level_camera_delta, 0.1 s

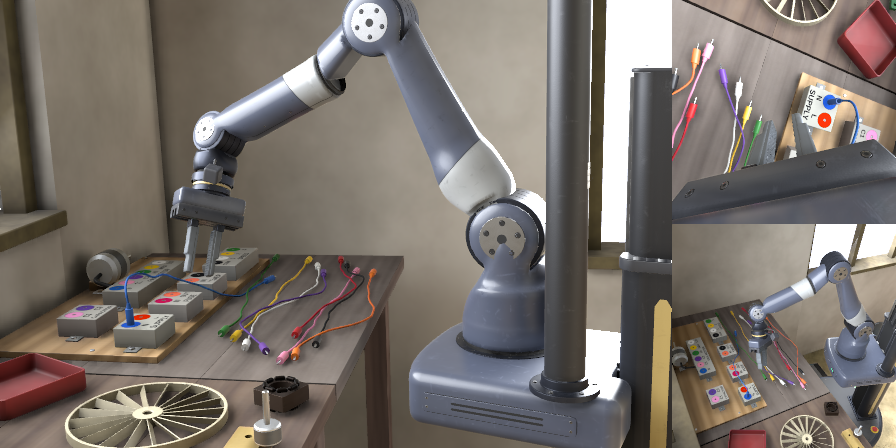R -234 337 1334, -16 90 -40, -88 -31 -36, 24. Base. Camera 458, -1 20 98, 100 4 0

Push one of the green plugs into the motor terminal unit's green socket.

R507508514488511492500 B500500500
